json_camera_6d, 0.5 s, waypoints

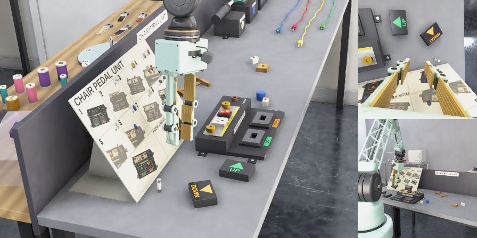R 3 35 1530, -2 97 24, -61 18 -78, 48. Camera 864, -6 -88 -47
{"arm": {"position": [0.003, 0.035, 1.530], "rotation": [0.794, 0.159, -0.586, -0.607, 0.175, -0.775], "gripper": 0.048}}

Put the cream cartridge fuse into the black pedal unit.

{"arm": {"position": [-0.053, 0.114, 1.464], "rotation": [0.994, -0.002, -0.110, -0.096, 0.471, -0.877], "gripper": 0.048}}
